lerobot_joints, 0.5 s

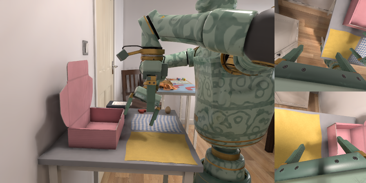R joints 88 10 -95 112 74 -81 28, 419 105 106, 33 41 -85, 90 14 41, 110. L joints 117 73 -95 127 142 -119 95, 381 317 230, 0 0 -100, 0 -100 0, 110. Torso joints 287. Base. Camera 397 861 369, 4 -98 -20, -100 -5 2
{"right_j1.pos": 88.1, "right_j2.pos": 10.0, "right_j3.pos": -95.1, "right_j4.pos": 111.6, "right_j5.pos": 74.3, "right_j6.pos": -81.1, "right_j7.pos": 27.6, "right_grip.pos": 100, "left_j1.pos": 117.1, "left_j2.pos": 73.4, "left_j3.pos": -94.6, "left_j4.pos": 127.3, "left_j5.pos": 142.0, "left_j6.pos": -119.1, "left_j7.pos": 94.9, "left_grip.pos": 100, "t1.pos": 287.0, "forward.pos": 0.0, "left.pos": 0.0, "turn_left.pos": 0.0}

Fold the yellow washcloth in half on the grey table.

{"right_j1.pos": 85.8, "right_j2.pos": 6.8, "right_j3.pos": -92.2, "right_j4.pos": 112.8, "right_j5.pos": 101.2, "right_j6.pos": -104.2, "right_j7.pos": 47.6, "right_grip.pos": 100, "left_j1.pos": 117.2, "left_j2.pos": 73.5, "left_j3.pos": -94.6, "left_j4.pos": 127.4, "left_j5.pos": 142.0, "left_j6.pos": -119.1, "left_j7.pos": 94.9, "left_grip.pos": 100, "t1.pos": 287.0, "forward.pos": 0.1, "left.pos": -0.1, "turn_left.pos": 0.0}
